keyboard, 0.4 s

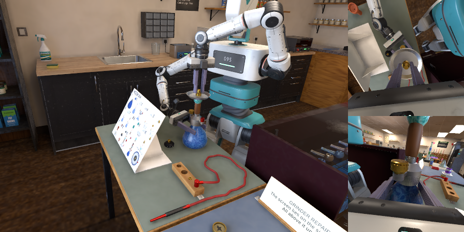R 158 587 1116, 73 14 -67, -67 0 -74, 86. L 140 369 1131, 1 100 0, 95 0 30, 28. Base. Camera 687, 1 42 91, 100 -3 0

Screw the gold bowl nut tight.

R> x5 L> d1 q3 x28
